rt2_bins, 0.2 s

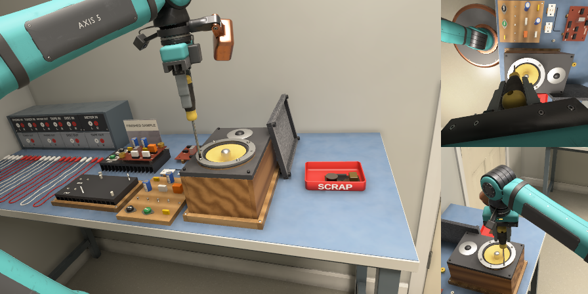R 347 -106 305, 0 0 -100, 97 24 0, 32. Camera -232 -413 476, 84 36 -42, 33 -93 -15

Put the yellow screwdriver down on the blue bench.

0 128 128 134 128 128 128 202
